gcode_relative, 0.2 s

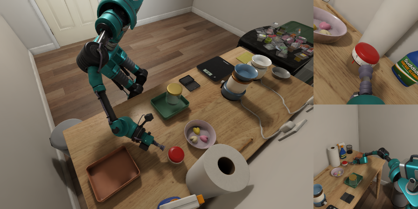R 404 -704 810, 95 -27 -18, -7 -71 70, 40. Camera 394 -907 1357, -8 60 -80, 98 18 3

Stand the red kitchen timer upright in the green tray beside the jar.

G91 G1 X11.6 Y-3.0 Z-1.8 A0.0 B0.0 C0.0 S0.0
